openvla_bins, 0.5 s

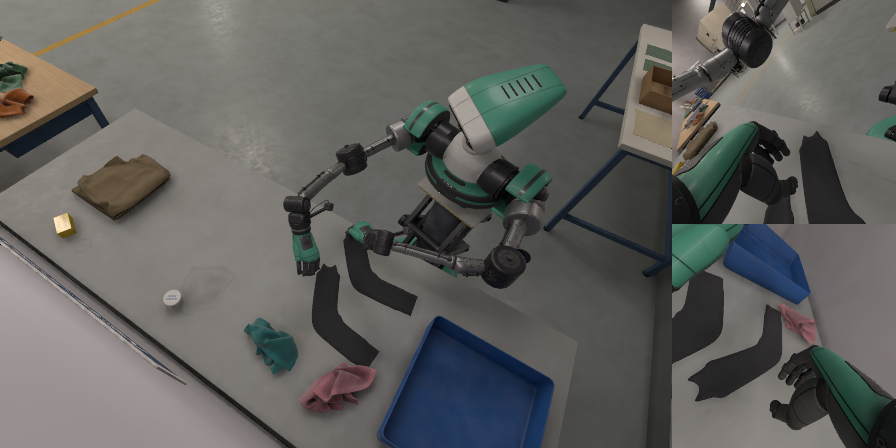R -91 130 1130, -17 56 81, 41 79 -46, 31, tips 15 24 124, 21 70 125, 4 70 125, -13 71 121, -28 72 109. L 93 62 1200, -9 50 86, 40 81 -43, 31, tips 14 -24 124, 21 -70 126, 4 -70 125, -13 -70 121, -27 -72 109. Base. Camera 1161, 5 -57 -82

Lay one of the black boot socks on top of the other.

129 129 129 127 132 130 98 128 125 128 128 130 128 128 130 128 128 130 128 128 130 128 142 156 110 126 119 115 96 129 130 128 128 126 128 128 126 128 128 126 128 128 126 128 128 128 128
